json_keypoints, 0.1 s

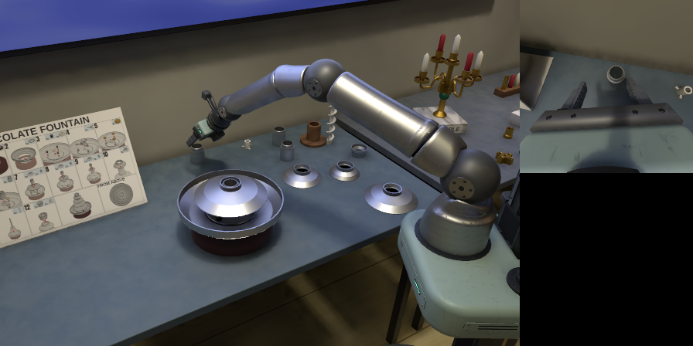R 678 -538 124, 50 -48 -72, -69 -73 0, 74. Base. Camera 476 828 874, 0 -84 -54, -100 -1 1
{"arm": {"points": [618.2, -480.3, 210.7, 710.9, -503.2, 124.0, 645.9, -571.8, 124.2]}, "base": [0.0, 0.0, 0.000]}

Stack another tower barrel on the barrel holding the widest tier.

{"arm": {"points": [626.9, -515.3, 185.4, 726.4, -542.6, 108.1, 662.6, -612.2, 108.2]}}
